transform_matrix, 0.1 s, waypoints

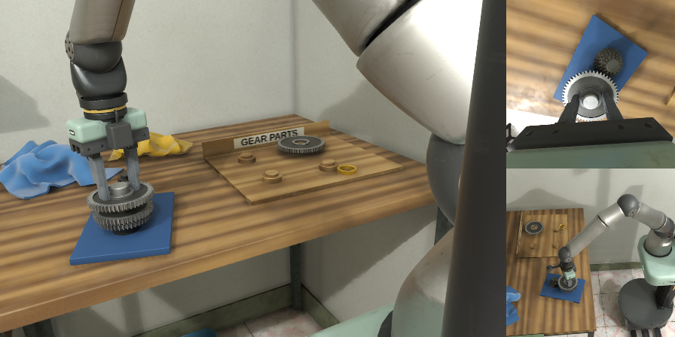R 570 192 87, 1 0 -100, 31 -95 0, 43. Base. Camera -121 258 357, 85 -38 -35, -42 -90 -5
matrix: 0.951 0.308 0.006 0.570 0.308 -0.951 -0.002 0.192 0.005 0.003 -1.000 0.087; gripper: 0.043
base: 0.000 0.000 0.000

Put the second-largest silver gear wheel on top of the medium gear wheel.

matrix: 0.956 0.293 0.005 0.571 0.293 -0.956 -0.001 0.192 0.005 0.002 -1.000 0.075; gripper: 0.028
